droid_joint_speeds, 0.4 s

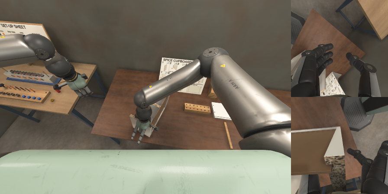R joints 85 3 -120 110 -63 -15 45, 333 10 170, 0 0 -100, -86 50 0, 40, tips 0 -30 145, 23 103 129, 0 28 147, -23 102 129. L joints 118 62 -125 121 -71 -8 -9, 496 351 356, 24 8 -97, 87 43 25, 34, tips 0 26 145, 23 -25 147, 0 -25 147, -23 -25 146. Torso joints 923. Base. Head 0 57. Camera 122 2 856, 54 0 -84, 0 -100 0

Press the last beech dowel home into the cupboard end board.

[-0.04, -0.01, -0.03, -0.05, 0.03, -0.02, -0.04, 0.68, 0.000, 0.000, 0.000, 0.000, 0.000, 0.000, 0.000, 0.000, 0.000, 0.000, 0.000, 0.000, 0.00, 0.00, 0.00, -0.01, 0.00, 0.00, -0.01, 0.73, 0.000, 0.000, 0.000, 0.000, 0.000, 0.000, 0.000, 0.000, 0.000, 0.000, 0.000, 0.000, -0.001, 0.000, 0.000, 0.000, 0.00, 0.00]
